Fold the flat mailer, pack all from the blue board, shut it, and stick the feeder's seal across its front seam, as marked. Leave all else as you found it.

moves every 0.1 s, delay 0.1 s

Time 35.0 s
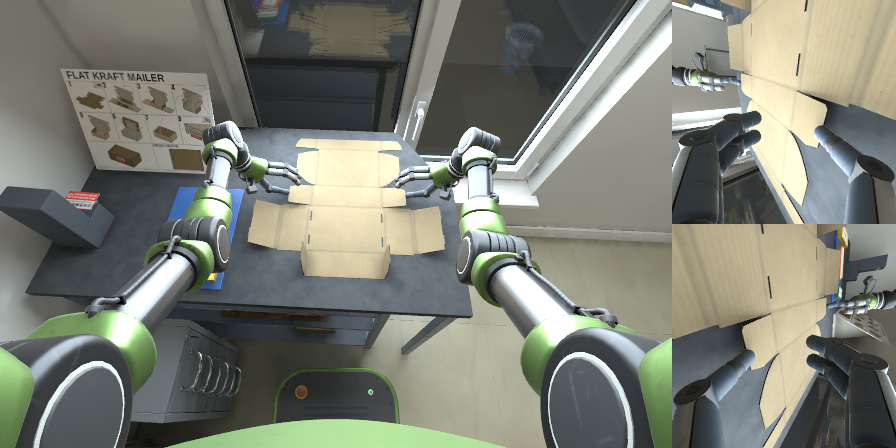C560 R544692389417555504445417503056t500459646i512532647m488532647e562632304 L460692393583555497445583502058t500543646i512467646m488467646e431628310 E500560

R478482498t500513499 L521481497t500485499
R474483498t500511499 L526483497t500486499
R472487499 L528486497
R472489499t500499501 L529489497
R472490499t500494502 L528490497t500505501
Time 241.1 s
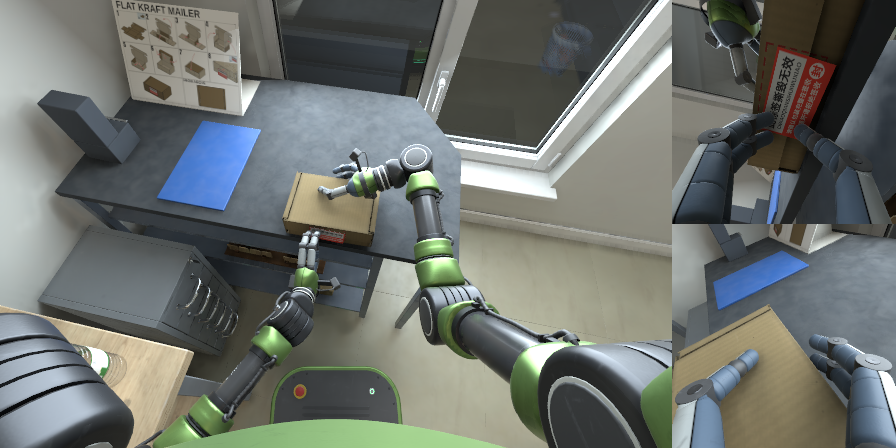C560 R490673381428555543559514580055t500463645i512535646m488535646e546646284 L480685343513494599514599504021t500520646i512481647m488482647e419651220 E500560

L505501507
Rt500498501 L502500505503500499500
L501497504496501500500t500502501
L501496504491501501500
L502496503491501501500t500503501
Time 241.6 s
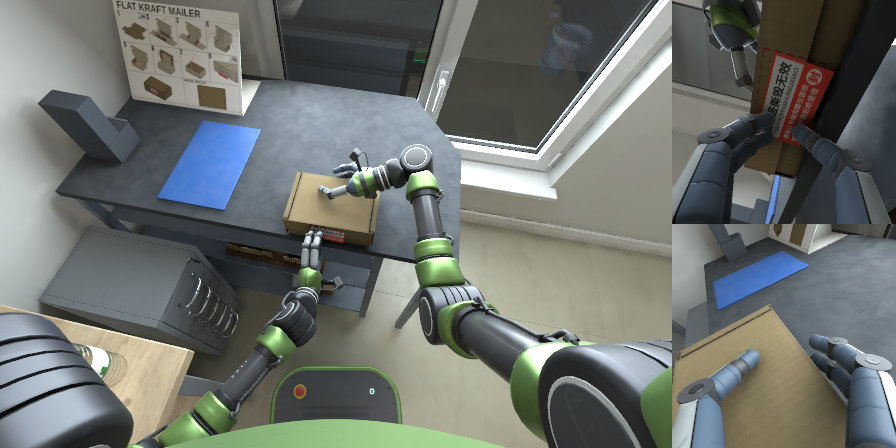C560 R491673381428555543559513580054t500464646i512535646m488536647e546646285 L481686344513491599515599507019t500518645i512482646m488482647e420652222 E500560

L501497501494501499500
Rm500495499 L499499497498501492500t500503501i500499501
L500500493500500485500t500501500
L507501492499500480500t500499500i500498502
L513502494500499480500t500499500
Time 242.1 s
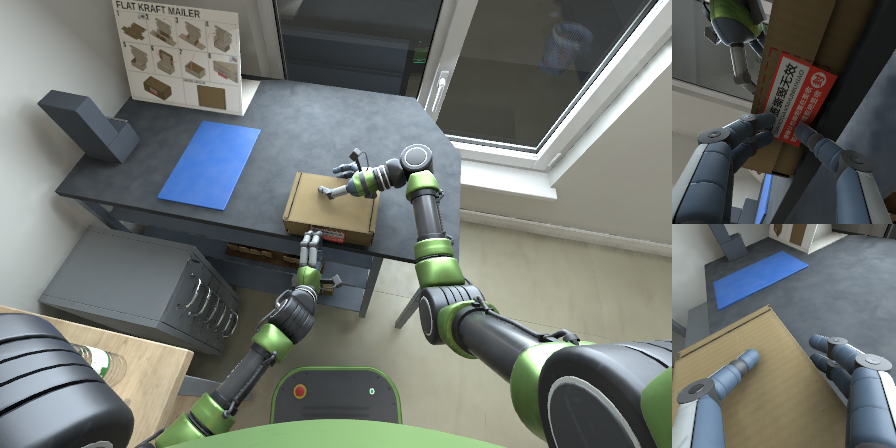C560 R490673381428555543558514580055t500463646i512535646m488535647e546646284 L481685343513495599523597501022t500521646i512482646m488482647e420651220 E500560

L514502501504498485500
L510502507507497491500i500500499
L506501507
L503499505503499499500
Rt500497500m500495499 L501497505496502500500
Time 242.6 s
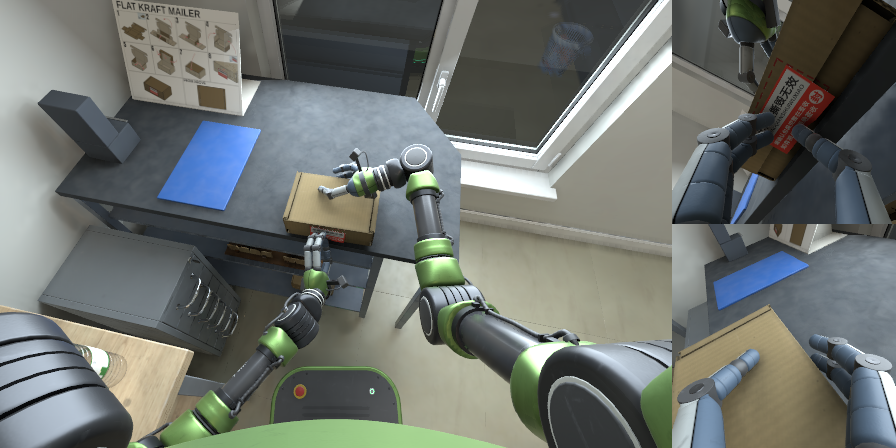C560 R490673381428555543559514580054t500464646i512535646m488536647e546646285 L484687344509489599538592506019t500518645i512481646m488482647e420652223 E500560

L501496504492504501500t500503501
Rm500494499 L501496503492504501500
Rt500496500 L501497501495502498500t500504502
L500498497498501492500i500500501
L499499493500499488500t500503501
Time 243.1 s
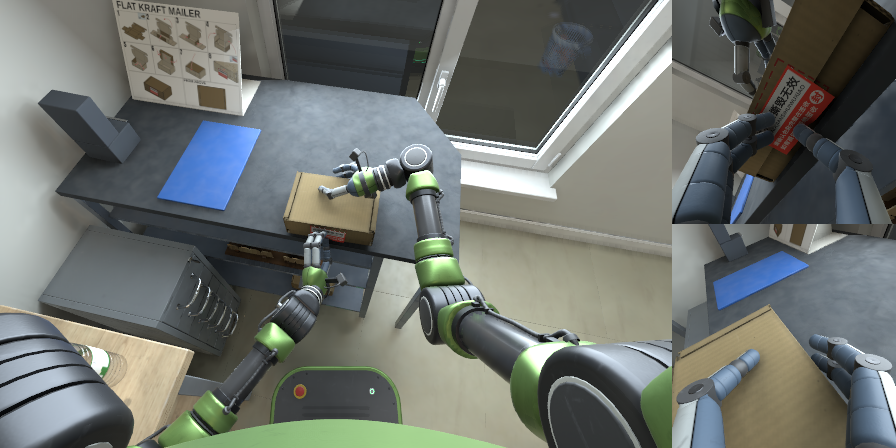C560 R491673381428555543559513580054t500464645i512535646m488537647e546646285 L484686344513497599539592498020t500519645i512482646m488482646e421652221 E500560

Rm500493499 L498500493501499489500
Rm500494499 Lt500501500
Rt500497501 Lt500499499
Lt500498499
Rt500498501
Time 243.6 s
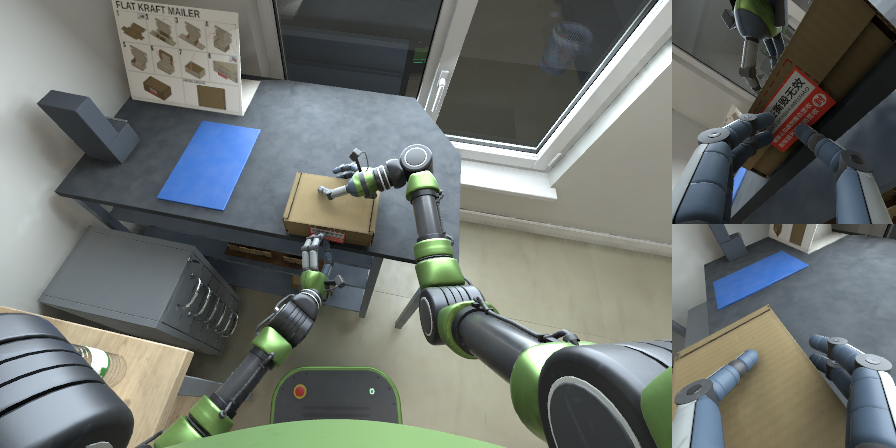C560 R490673381428555543559514580055t500462645i512535646m488535646e546646284 L484686342511495599548587499022t500521646i512481647m488482647e420651220 E500560

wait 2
L508500498500499493500
Rm500496499 L515501498501498487500
L516502500504496487500
Rt500499500 L512502503507495490500
L507502505508495495500
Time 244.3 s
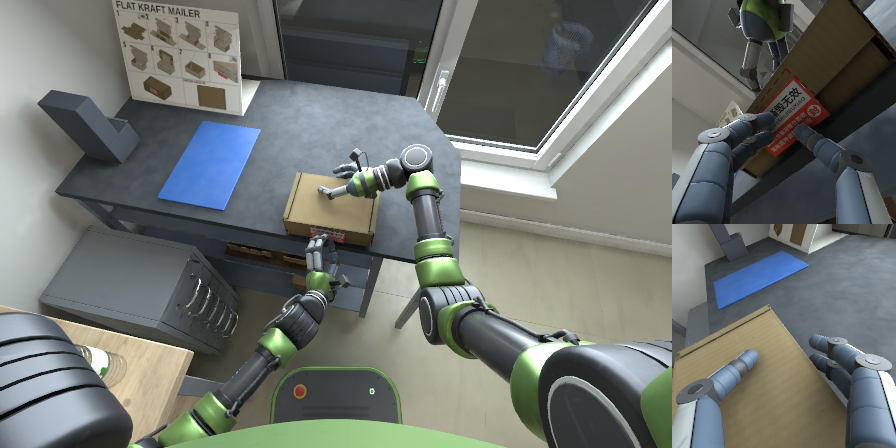C560 R490673381428555543558514580055t500463646i512535646m488535646e546646284 L487687342508492599557582502021t500520645i512481647m488482647e419651222 E500560

L505500506507496497500
hold
Rt500498501 Lt500502502
Lt500503502
Rt500497501
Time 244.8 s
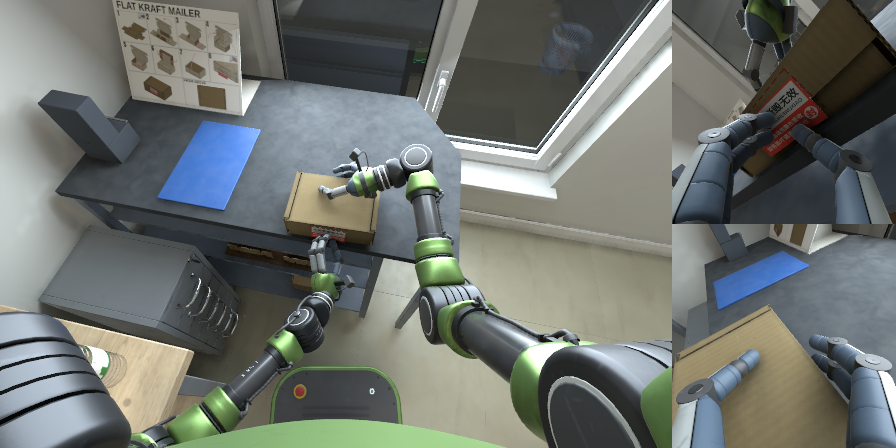C560 R490673381428555543558513580054t500464645i512535646m488537646e546646285 L488688343504486599560580509019t500517644i512481647m488482647e421653226 E500560

Rm500493499 Lt500504502
hold
Rt500496501m500492499 Lt500505502
hold
Lt500506502
Rm500491499
Rt500495501
Lt500507503
Rm500491499 L500497504500500500500
Rt500495500 L499497504497502501500
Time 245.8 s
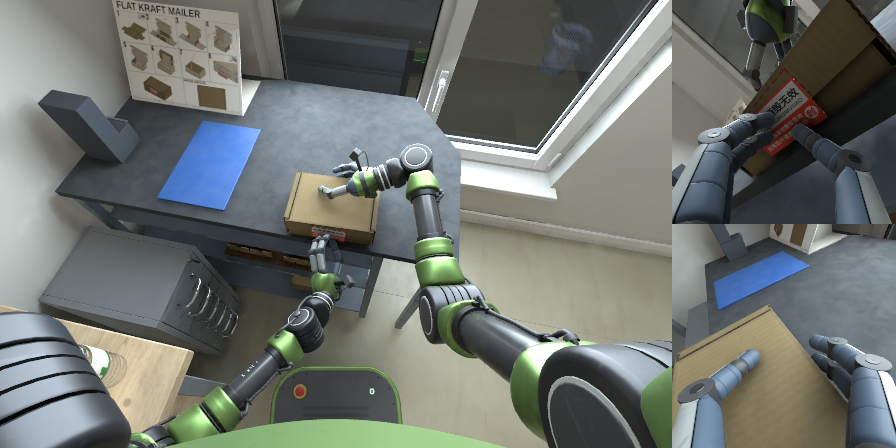C560 R491673381428555543558513580055t500464646i512535646m488537647e546646285 L488687343504486599560580509019t500518645i512481647m488482647e421653226 E500560

Rm500490498 L499497504493504501500t500508502
L498496504491507501500
L498496503489508501500
Rt500497500 L499496502488509501500
Rm500490498 L500496501486511502500
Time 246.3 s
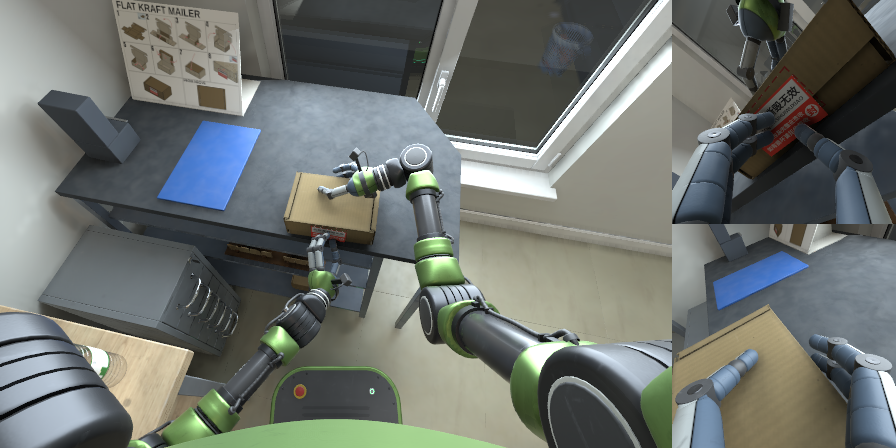C560 R490673381428555543558513580056t500462646i512535646m488536647e546646285 L488687343509495599559581499023t500521646i512481647m488482647e421652223 E500560

L501496500486512502500t500502501
Lt500496499
L503497501494506500500t500495498
Rt500498501 Lt500495498
L502499501501500500500
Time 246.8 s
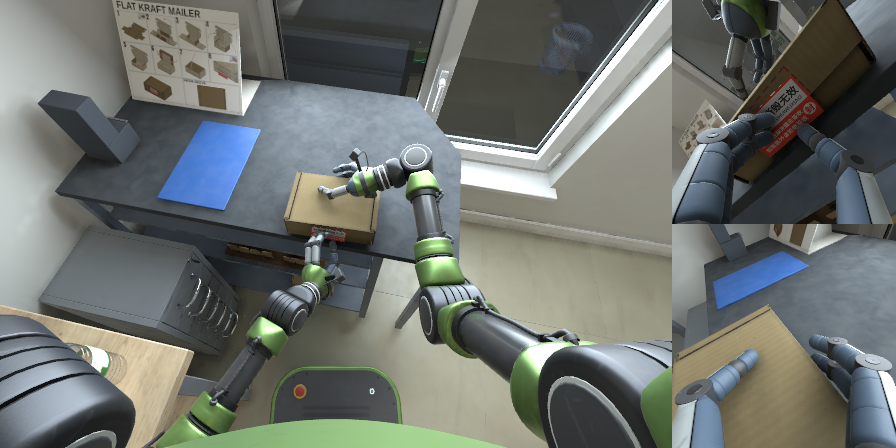C560 R491673381428555543558513580056t500463645i512535646m488536647e546646285 L488687343521510597556581480024t500522646i512482646m488482646e423651219 E500560

Rm500489498 L501500499506496499500i500499501m500499500
L501501497510492499500
L501501494513490498500
L502499494511492498500i500498501
Rm500490498
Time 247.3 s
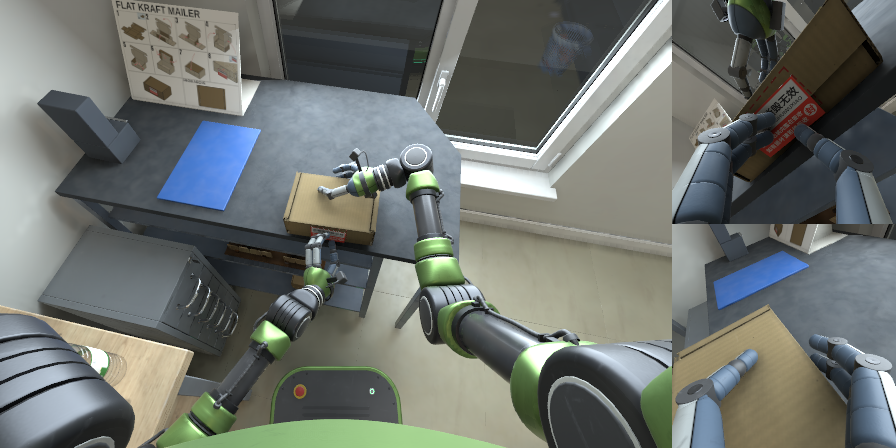C560 R490673381428555543558513580056t500462646i512535646m488535647e545646285 L487687342515502599557581490021t500520645i512482646m488481646e421651220 E500560

Rt500501500m500491498 L502498496504499499500i500499500
L501499498i500501500
Rt500502500m500492498 Li500501500
hold
Rt500503500m500493498 L500500499
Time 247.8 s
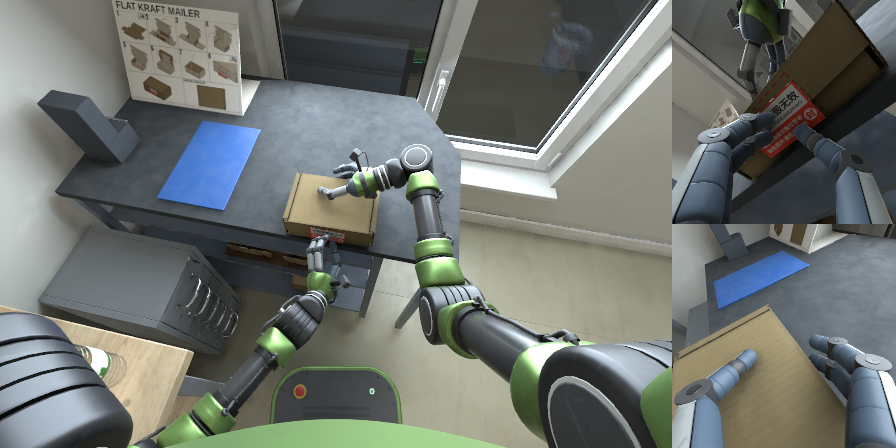C560 R490673380428555543558514580056t500461646i512535646m488534646e546646284 L488686341511495599559581497022t500520645i512482647m488481646e419651221 E500560

L508499497501502498500
Rt500504500 L516497496502503496500
Rm500493499 L517498499504501496500
Rt500504500 L513499502506498496500
Rt500504500 L508500505506496498500
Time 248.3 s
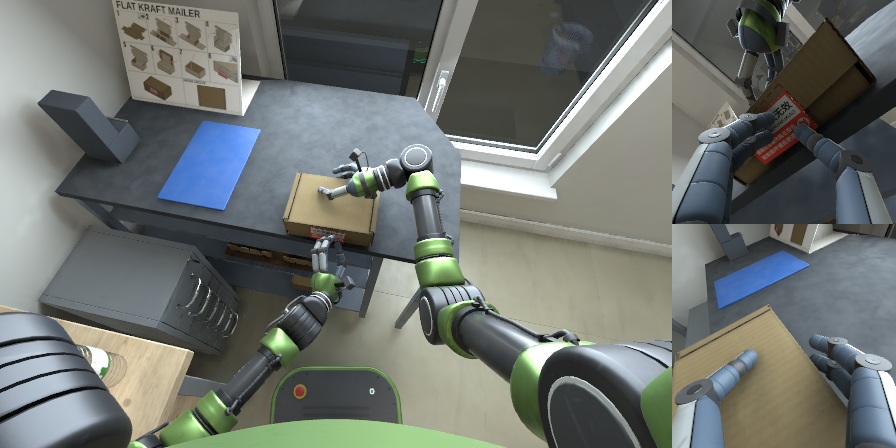C560 R490673380428555543558514580056t500462646i512535646m488535646e546646285 L492686341513493599561579498022t500520645i512482647m488481646e419652223 E500560

Rt500504500 L506499507506497498500
Rt500504500 L505498507t500501501
Rt500504500
hold
hold
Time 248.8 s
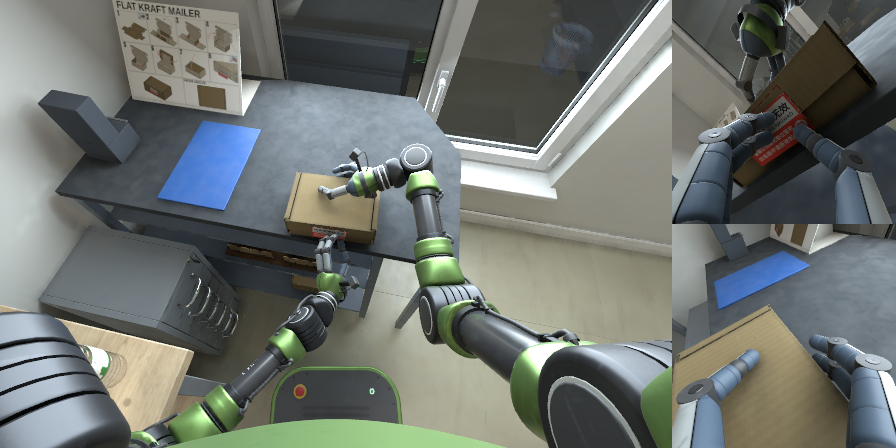C560 R490673381428555543558513580055t500464645i512535646m488538647e546646285 L493687342510487599563578504020t500519645i512482647m488481646e421653226 E500560

Rm500489498 Lt500502501
Rm500488498
Rt500502500 Lt500502502
Rm500487498
Lt500503502
Rm500486498
L500497504
L500497504498501501500
Rt500501500m500485497 L499497505495503501500
L499496504492506502500t500503501
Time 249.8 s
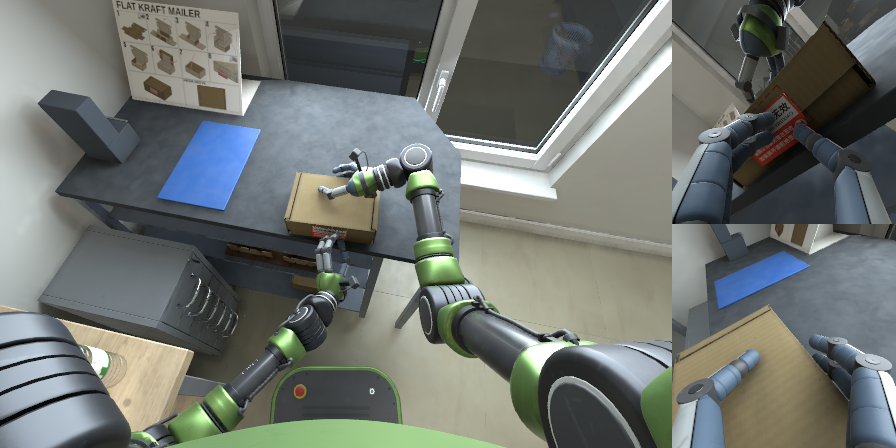C560 R490673381428555543558513580055t500464645i512535646m488538647e546646285 L493687342510488599562578503020t500519646i512482647m488481646e421653226 E500560

Rm500484497 L499496504490507501500t500504501
L499497504490508502500
Rm500484497 L500497503491508501500
L501497502493507501500
Rt500501501m500483497 Lt500499499m500500501
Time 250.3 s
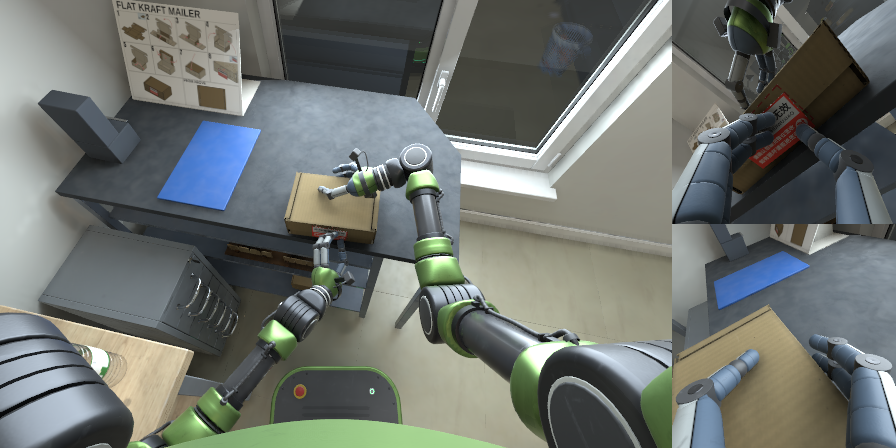C560 R490673381428555543558513580055t500464645i512535646m488537647e546646285 L493686343519501598560579488023t500522647i512482646m488481646e422652223 E500560

L501499499500500500500t500498499i500499500
Rm500483496 L500500493505496499500
Rm500483496 L502494491508494498500
Rm500483496 L504486490508494498500t500499500
L505484497507496498500
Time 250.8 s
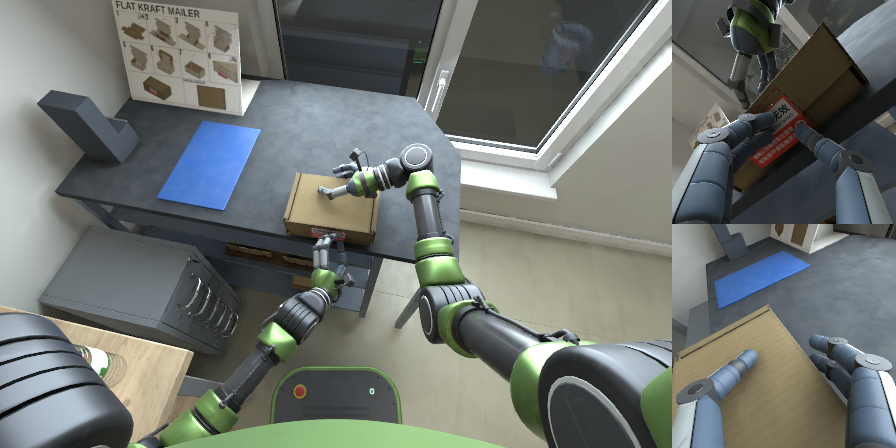C560 R490673380428555542558514581056t500461646i512535646m488534646e545646285 L493685341517498599561579491022t500521646i512481646m488482647e420652222 E500560

Rt500504500 L504488505506497498500
Rt500505499m500487497 L503494509504498499500
Rt500506499
Rm500487497 Lt500499500
L501497505
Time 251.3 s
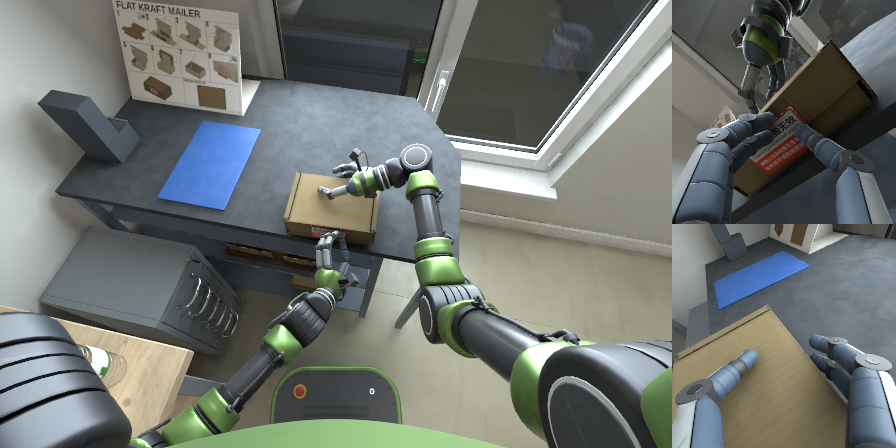C560 R490673381428555543558514580056t500462646i512535646m488535646e546646285 L494682342514492599562578497022t500521645i512481646m488482647e420652224 E500560

Rt500505500 L500497500500500500500t500498500
L499497495499501500500
Rt500505500 L498491493t500498500
Rt500506500 L499483493
Rm500486498 L500482499501499500500
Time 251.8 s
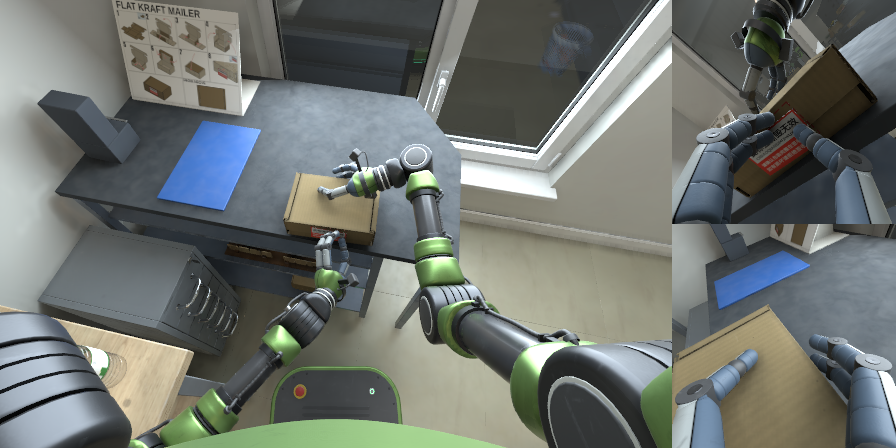C560 R490673380428555543558514580056t500462646i512535646m488535646e546646285 L494681340515493599562578496021t500519645i512481646m488482647e419652223 E500560

L502486507t500501500
L502494510502498500500
Rt500507499
hold
L501498505t500501501
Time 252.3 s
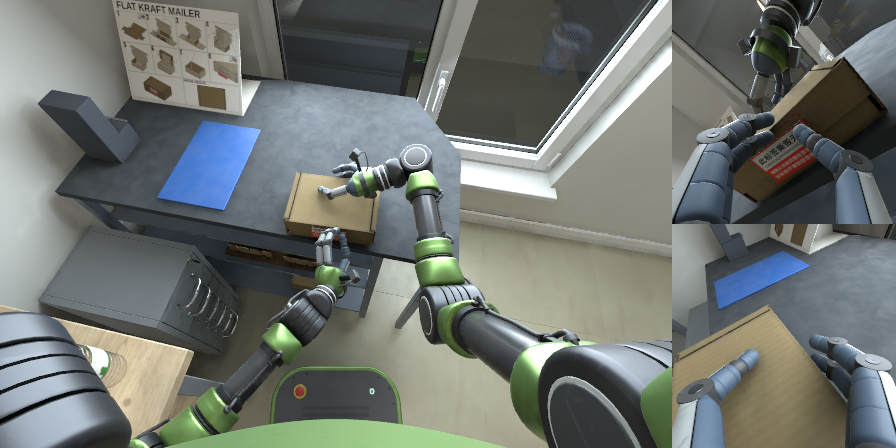C560 R490673381428555543558513580055t500463646i512535646m488536647e546646285 L494677342513492599562579498020t500519645i512481646m488482647e419652224 E500560

L500498500500500499500
Rm500485497 L498498495499501500500
L491504494
Rt500505500 L483513496t500501501
L482516502501500500500
L488512509502499500500t500499500
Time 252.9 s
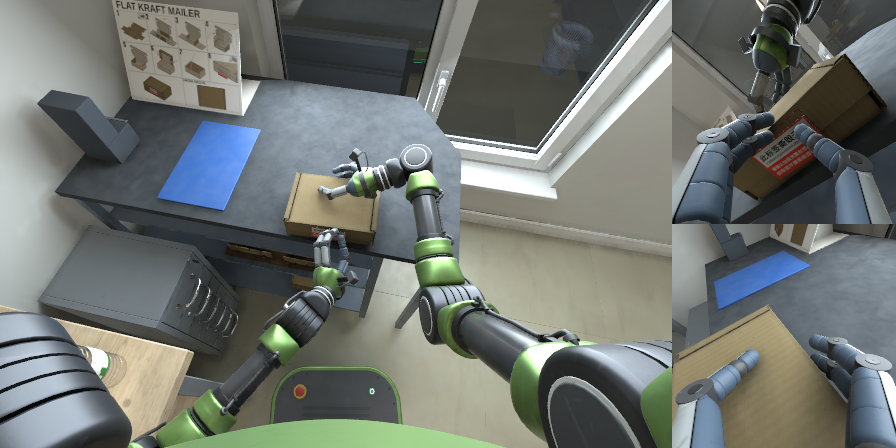C560 R490673380428555543558513580055t500463645i512535646m488536647e546646285 L492678341514493599562579496022t500520646i512481646m488482647e418651222 E500560

L495506511
Rm500485497 L499502508
Lt500501500
hold
L499499501t500502501
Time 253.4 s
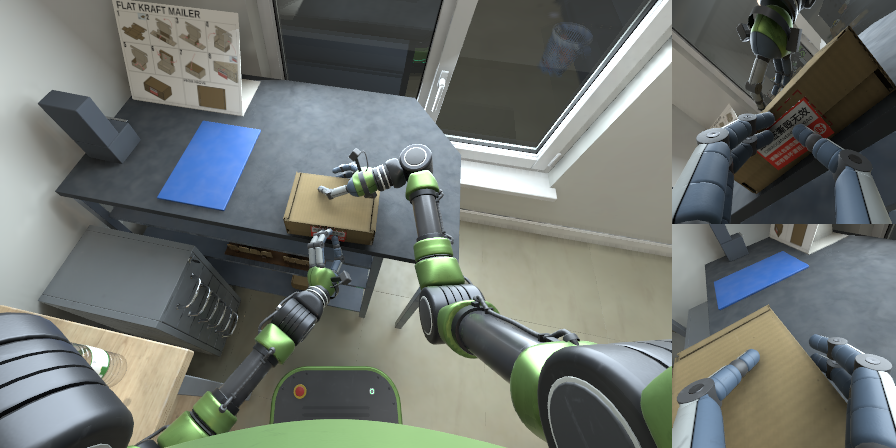C560 R490673381428555543558513580054t500464645i512535646m488536647e545646285 L490682343514492599562579498020t500518645i512481646m488482647e420651222 E500560

L498499495499500500500
Rt500504500m500485496 L498499493498501500500t500503502
hold
L499498495t500501500
Lt500499500
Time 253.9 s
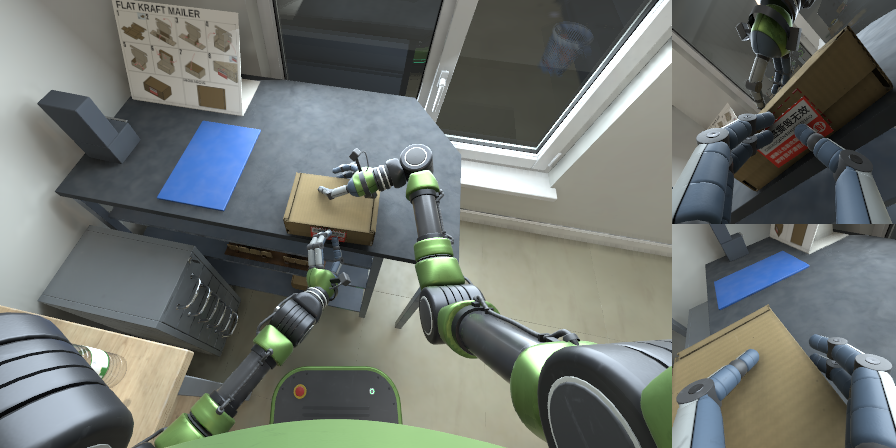C560 R490673381428555543558514580054t500463646i512535646m488535646e546646285 L489682341515494599562578496022t500521646i512481646m488482647e419651220 E500560

Lt500499499
Rm500487497 L500500499
hold
L494506501502498500500
L485513504503496499500
L484515508505494499500
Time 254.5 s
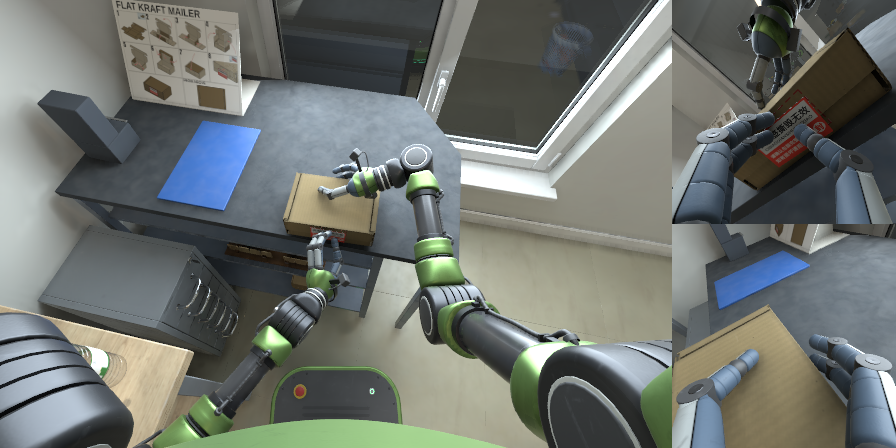C560 R490673380428555543558514580054t500463646i512535646m488535646e546646285 L489682341515494599562578496021t500520645i512481646m488482647e419651220 E500560

Rm500488498 L490511513505494499500
Rt500505499 L497506513505496499500
Lt500501501
hold
Lt500504503
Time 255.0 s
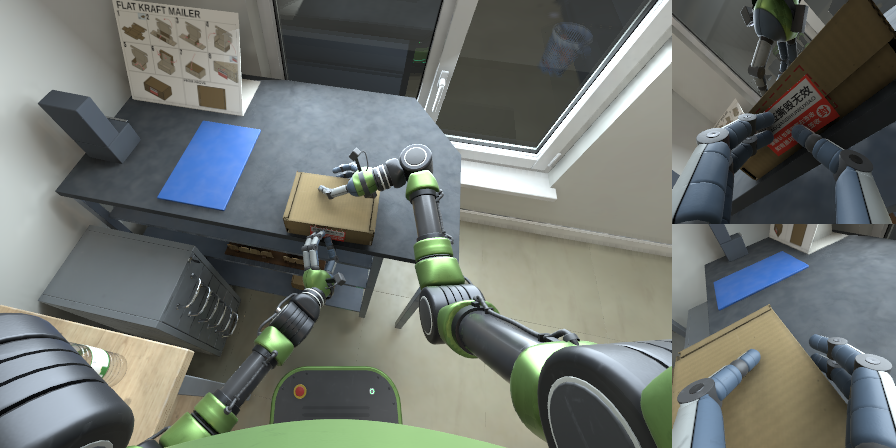C560 R490673381428555543558513580053t500466645i512535646m488536647e546646285 L485686344509488599563578504018t500516644i512481646m488482647e421652222 E500560

Rt500501500 L498498506498500501500t500506503
L498497506494502501500
Rt500500501m500485497 L498497506491505502500t500508504
Rt500499501 L499497505490507501500
L500496505491508501500t500509504
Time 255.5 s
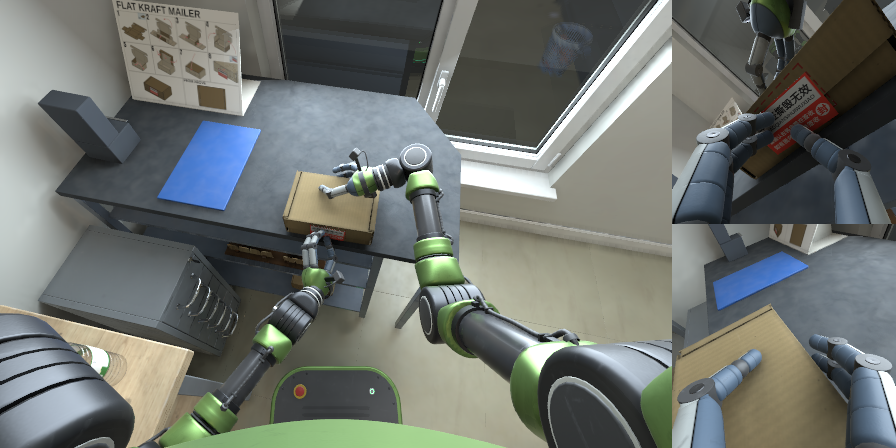C560 R490673381428555543559513580052t500466645i512535646m488537647e546646285 L485686345511493599562579499018t500516644i512481646m488482647e422651221 E500560

Rt500498501
Rt500497501m500484497 L502497503498502500500t500509503i500500501
L501499497504497499500t500508502
Rt500496500 L499499493508494499500t500507501m500499500
Rm500484496 L491498494509494498500
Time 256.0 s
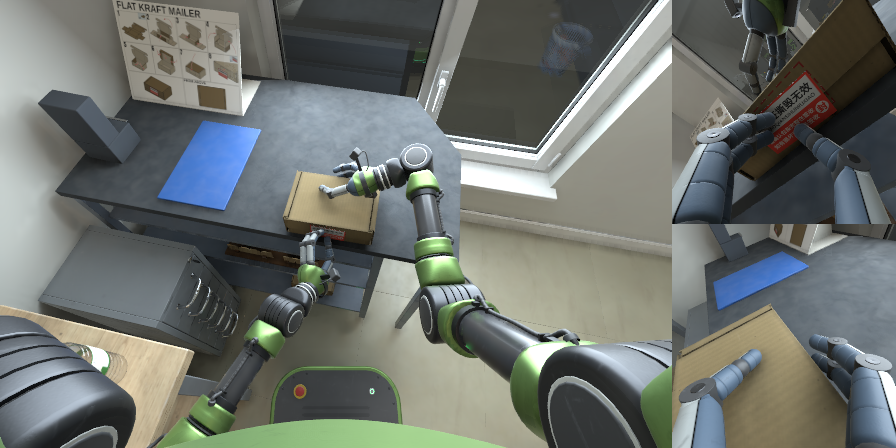C560 R491673381428555543558513580052t500466645i512535646m488537647e546646285 L484686344517500599561579490022t500521647i512482646m488482647e423651218 E500560

Rt500496501 L486498498508495498500t500503500
L488498506507495498500
L493499512506496499500t500498499
Rm500488497 L498499513t500497499
L500498512503498499500t500496499
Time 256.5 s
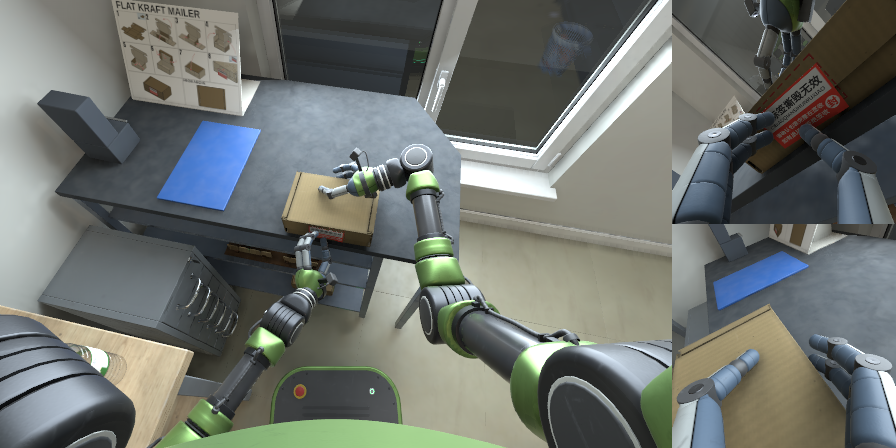C560 R490673381428555543558513580053t500464646i512535646m488534646e546646285 L481686344510490599562578502027t500525647i512481647m488481647e421651218 E500560

Rm500487497 Lt500496500
Rt500497500 L499496508501499500500t500496500
Rm500487498 L498495507497501501500
L497493507493505501500t500497501
L498493506490508501500t500497501
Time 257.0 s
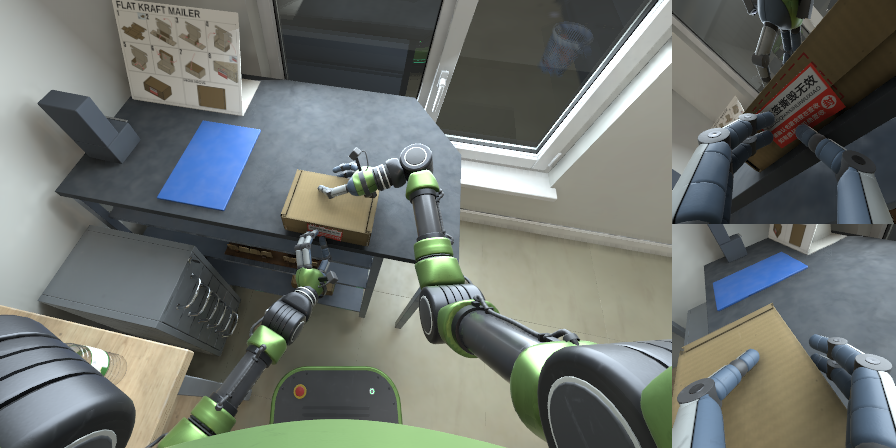C560 R490673381428555543559513580055t500463646i512535646m488536646e546646285 L480687345510490599562578502023t500521645i512481647m488481647e423651219 E500560

L500493505491508500500t500497501
L501494505494506500500
Rm500485497 L501495500500501499500t500497500
L501497494506496499500
L496497492509494499500
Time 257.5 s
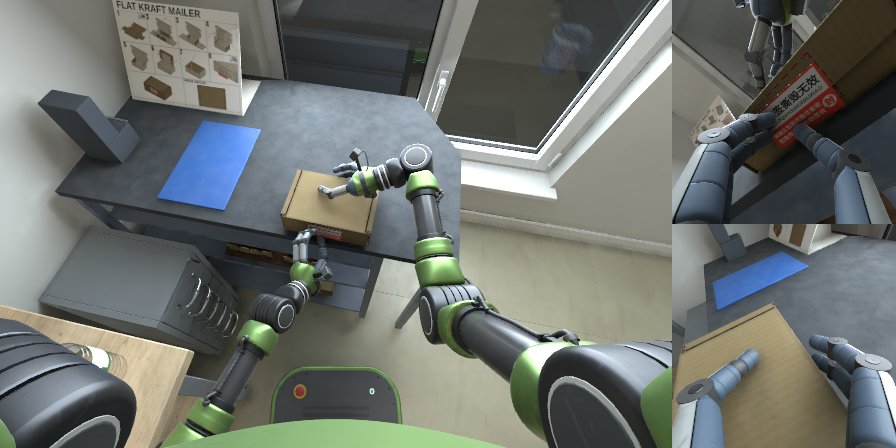C560 R491673381429555544559513580055t500463646i512535646m488537647e546646285 L480686345517501598561579489021t500520646i512483646m488481647e425651216 E500560

L487497494509494498500t500498499
L485497501508494498500
Rt500501500m500488498 L490499510507495499500
Rt500504500i500497500m500495500 L496500513505496499500t500501500
Rt500509499i500494500m500494500 L500499512t500503501
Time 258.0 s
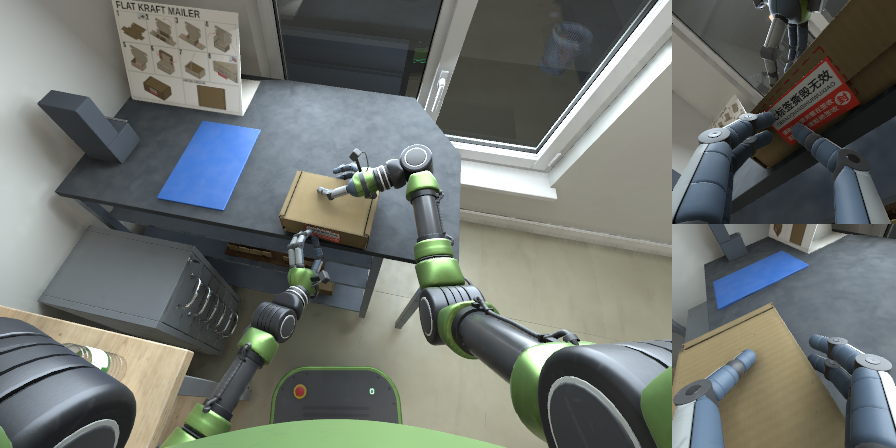C560 R490673381428555543559514580057t500460646i512535646m488533646e546646285 L476685344510491599562578501018t500517645i512482647m488481647e423650215 E500560

Rt500512498i500491499m500491499
Rt500507499i500495499m500490499 Lt500505502
Rt500503500i500499500m500491499 L499497501499501500500t500506502
Rt500499500i500503500m500492499 L498497493496503501500t500507502
Ri500504500m500492499 L497497490495504501500t500507502
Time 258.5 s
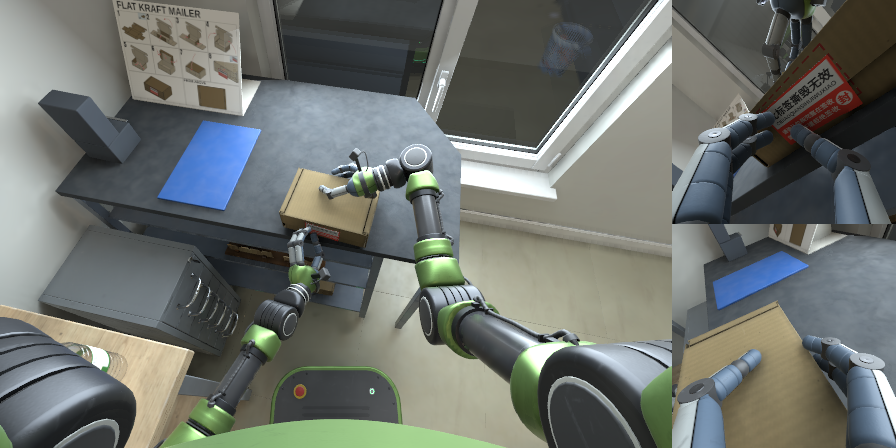C560 R490673381429555544559513580050t500466645i512528646m488539647e546646285 L476685347508489599563578504018t500516644i512482647m488481647e424651217 E500560

Rt500498500i500504500m500493499 L498498491496504501500t500506502
Rt500498500m500494499 Lt500499500
Rt500497501i500502501 L500499497499501500500
Ri500502501m500495500 Lt500497499
hold
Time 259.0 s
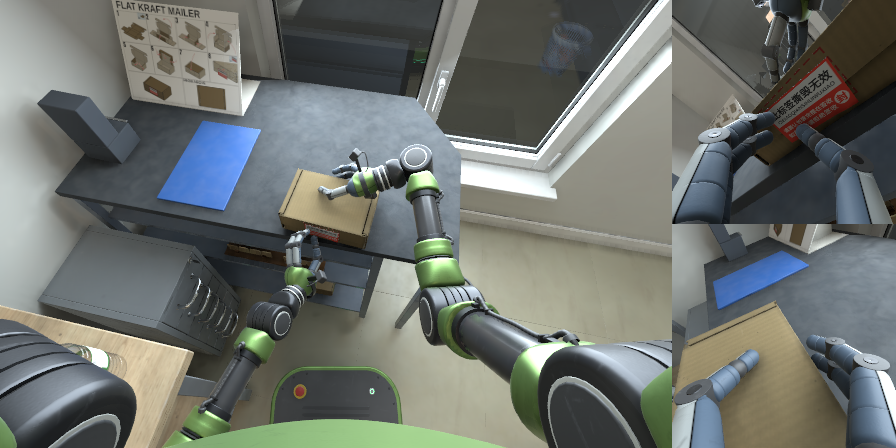C560 R490673380428555543559513580054t500463645i512533646m488536647e546646284 L475685344512493599562578498023t500521646i512482647m488481647e424650214 E500560

Ri500501500m500497500
hold
L495501501500502500500
Rt500498500 L487502504501505500500
L481501507503508500500
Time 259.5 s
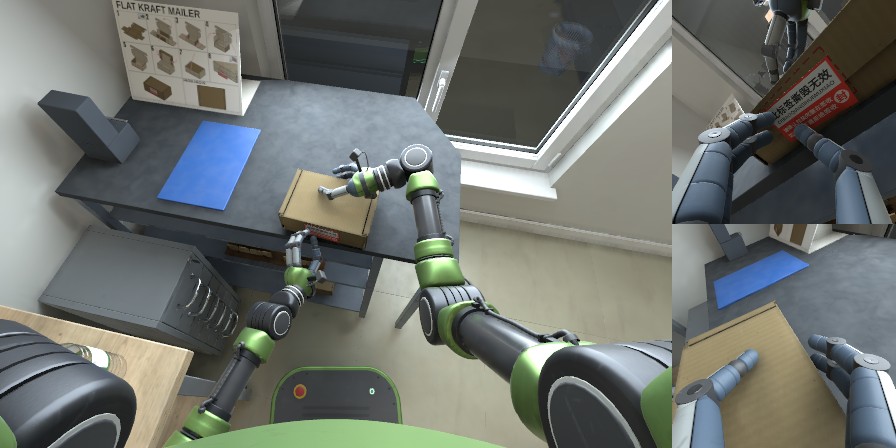C560 R490673380428555543558514580055t500463645i512534647m488536647e546646284 L475685344513494599562578497022t500520646i512482647m488481647e424650214 E500560

L486499511505506499500
Rt500499501 L495497514506502498500
Ri500499500m500496500 L501497512505500498500
Rt500500501 L502499508503499499500
Rt500499500
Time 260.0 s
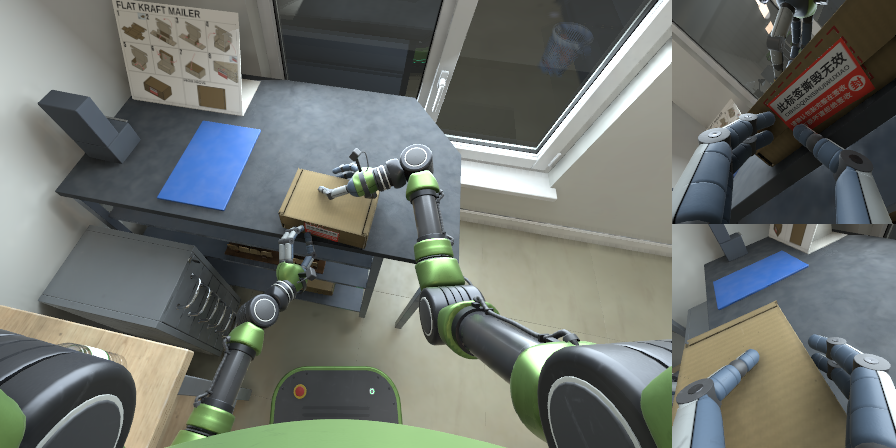C560 R491673381429555543559513580054t500464645i512534647m488537647e546646285 L471686348518489598563578497020t500519645i512482647m488481647e430651214 E500560

Rt500498500m500495499
Rt500497500i500501500
Rm500495499 L501497504
Lt500502502
hold
Rt500498500i500499499m500494499 Lt500503502
Rt500499500m500493499
Rt500501500i500498500m500492499 L501497503
Ri500498500m500491499 L499495499500502500500t500504502
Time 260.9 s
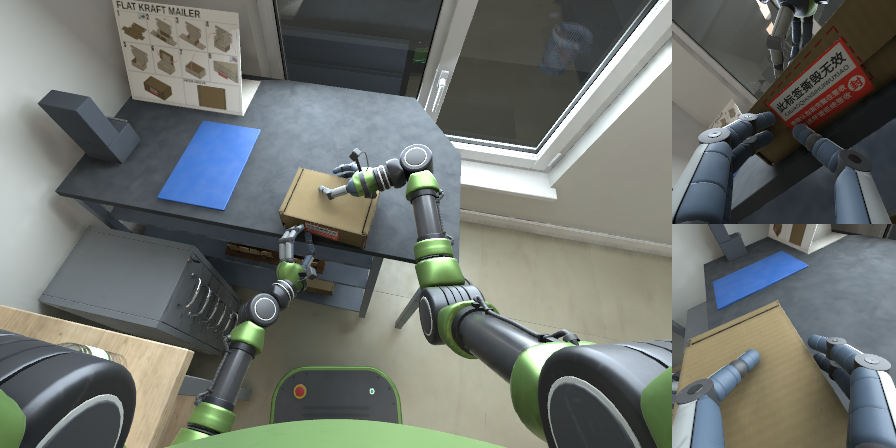C560 R491673381429555543559513580055t500464645i512534646m488539647e546646285 L471686348518489598563578497020t500518645i512482647m488481647e430651215 E500560

L497491495498504501500
L497478494497505501500
Rt500500501i500501500m500492499 L500466495497505501500
Rt500499500 L503468500498502500500t500499499
Rm500493499 L505478506500500500500t500498499
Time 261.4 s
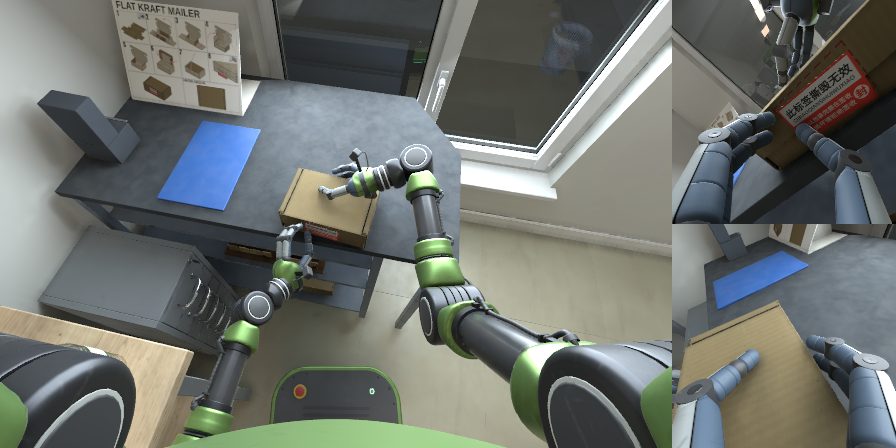C560 R490673381428555543559513580054t500464645i512532646m488539647e546646284 L471681347523491597562578493024t500522647i512482647m488481647e431650212 E500560

Rm500494500 L504490507
Rm500493500 L503495507502499500500t500499499
Rt500501500i500499500
Rt500502500m500491499 L501497505t500499500
Ri500498500m500490499 L499497500
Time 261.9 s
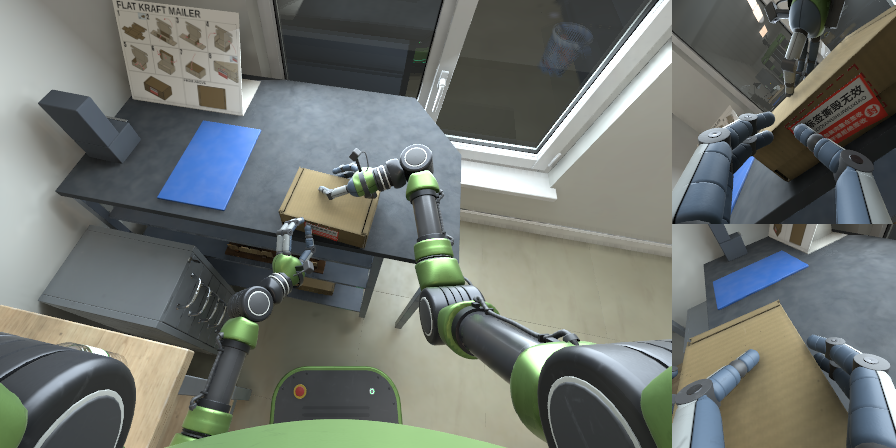C560 R491673381429555543559513580055t500464645i512533646m488539647e546646285 L472676348523492597561579492021t500520645i512482647m488481647e431650213 E500560

Ri500499500 L499498494500500499500
Rt500501500m500491499 L511503488
Ri500501500 L528511483
Rt500500501m500492499 L544516481499501500500
L552518483
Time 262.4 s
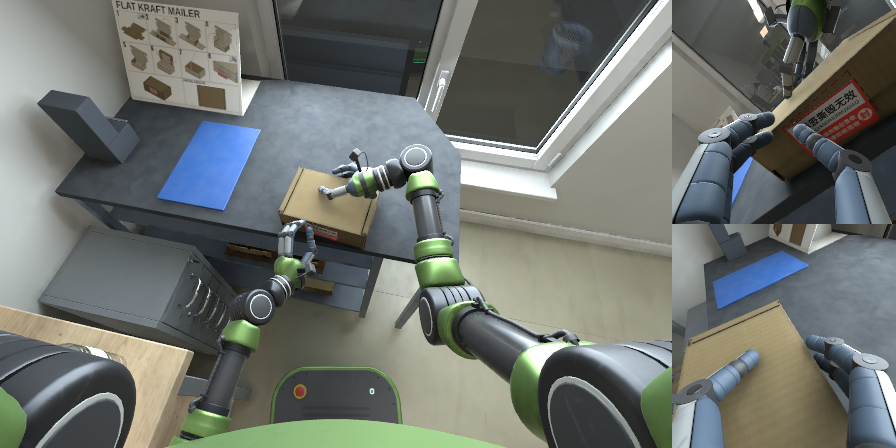C560 R490673381429555543559513580054t500464645i512532646m488539647e545646284 L474677345523492597562578492021t500519645i512482647m488481647e429650211 E500560

L544512492501500500500
L530507502502499500500
L516502506502499499500
Ri500501500 L506500505
Rt500499500m500493499 L503498504t500503501
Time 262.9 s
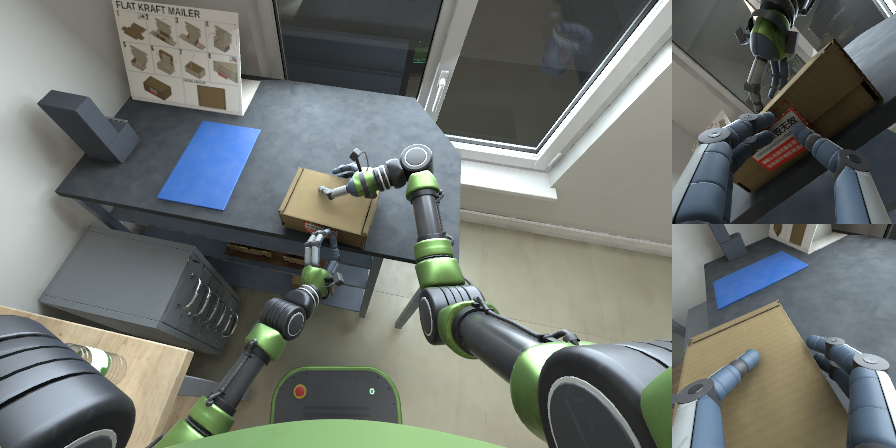C560 R490673381428555543559513580055t500464645i512532646m488539647e546646284 L489682343523491597562578493018t500517645i512482647m488481647e422651218 E500560

Rm500493500 L501498503t500504501
Rt500498500i500501500 L499498498t500505502
L497497493500501500500t500506502
Rt500500501i500499500m500491499 L498490491499501501500
Rt500502500i500498500m500490499 L499483493
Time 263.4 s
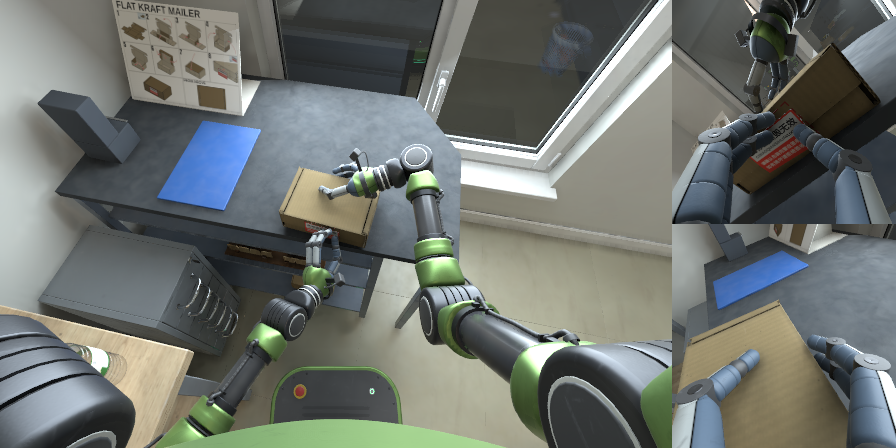C560 R490673381428555543558513580055t500464645i512533646m488540647e546646284 L489682342523491597562578492022t500520646i512482647m488481647e422651218 E500560

Rm500490499 L502482501t500499500
L504488508501499499500t500498499
Rt500501500m500491499 L504494510
Rt500499500i500501500m500492499
Ri500502500m500492499
